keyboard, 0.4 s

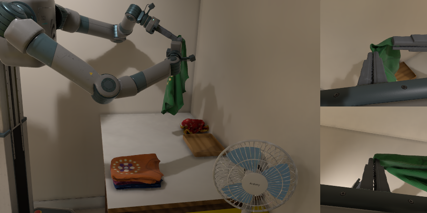R 112 171 1604, 16 -34 93, 5 94 34, 3. L 92 171 1671, 88 47 0, -11 20 -97, 2. Base. Camera 1539, 2 32 95, 100 -5 0

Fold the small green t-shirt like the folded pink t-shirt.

R> d1 r6 s4 x3 L> a1 f6 w4 z14
